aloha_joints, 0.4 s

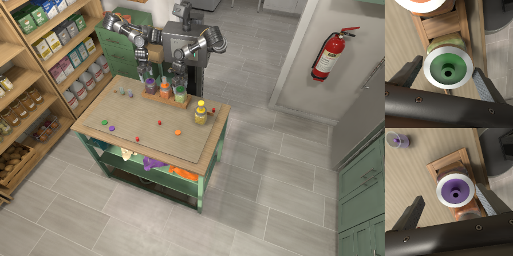R joints 136 32 -118 130 -64 28 113, 405 -220 189, 0 0 -100, -95 30 0, 92. L joints 133 2 -122 114 -46 28 -105, 431 44 151, 0 0 -100, -81 58 0, 90. Torso joints 685. Base. Camera 1609 432 1341, -58 -15 -80, -24 97 -1
[2.316, 0.039, -2.132, 1.990, -0.804, 0.489, -1.836, 0.82, 2.372, 0.565, -2.060, 2.276, -1.116, 0.489, 1.969, 0.84, 0.685, 0.000, 0.000, 0.000]

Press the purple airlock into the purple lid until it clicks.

[2.269, 0.064, -2.062, 1.986, -0.897, 0.474, -0.969, 0.82, 2.370, 0.671, -2.168, 2.186, -1.181, 0.465, 1.411, 0.47, 0.685, 0.000, 0.000, 0.000]
